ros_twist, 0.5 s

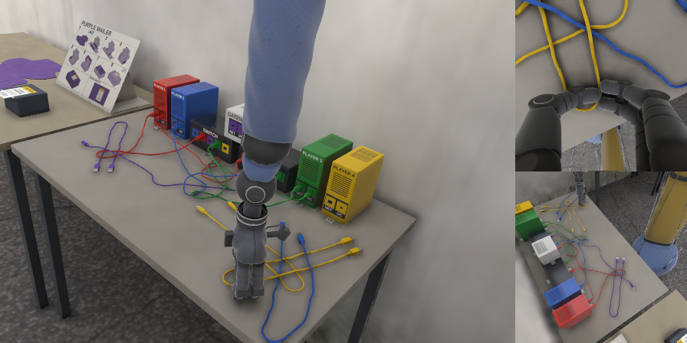R 141 -801 3, -1 0 -100, -99 -16 0, 0, tips 0 -12 159, 15 7 161, -15 6 161. Base. Camera -518 -732 673, 86 -9 -50, -4 -99 11

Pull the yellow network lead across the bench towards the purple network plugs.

twist: {linear: {x: -0.004, y: 0.083, z: 0.014}, angular: {x: 0.00, y: 0.00, z: -0.36}}
gripper: {position: 0.000}
thumb: {thumb_x: 0.000, thumb_y: 0.015, thumb_z: -0.009}
index: {index_x: 0.000, index_y: -0.012, index_z: -0.007}
middle: {middle_x: 0.000, middle_y: -0.011, middle_z: -0.006}
cmd_vel: {linear: {x: 0.000, y: 0.000}, angular: {z: 0.000}}
